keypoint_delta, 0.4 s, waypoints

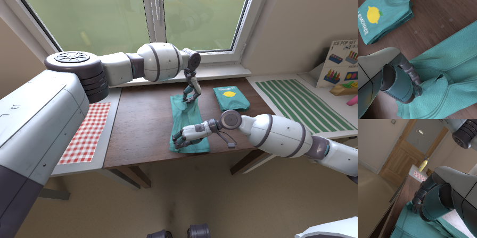R 6 531 255, -49 87 -5, -86 -49 -13, 0, tips 22 53 151, 30 70 154, 6 66 152. L 44 527 566, -50 87 -6, -86 -50 -11, 0, tips 21 -51 151, 29 -69 154, 6 -67 152. Base. Head -8 52. Camera 563, 0 79 62, 100 0 0

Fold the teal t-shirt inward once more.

R507484498t503521491i499483494m500496498 L500500500t503477490i500517493m501504498 B500500500 E500500
